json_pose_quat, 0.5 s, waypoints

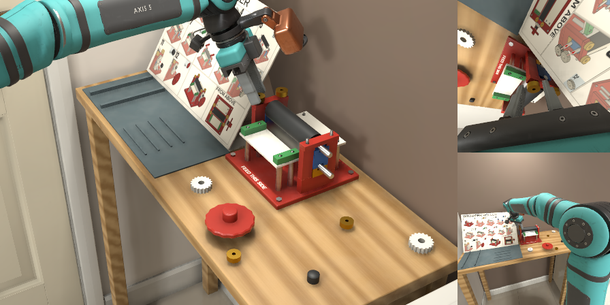R 732 43 142, 26 -33 -91, 78 62 0, 35. Base. Camera -31 -902 837, 49 66 -57, 81 -59 0
{"arm": {"position": [0.732, 0.043, 0.142], "rotation": [0.195, 0.424, 0.879, -0.095], "gripper": 0.035}, "base": [0.000, 0.000, 0.000]}

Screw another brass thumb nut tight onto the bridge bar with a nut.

{"arm": {"position": [0.743, 0.036, 0.142], "gripper": 0.027}}
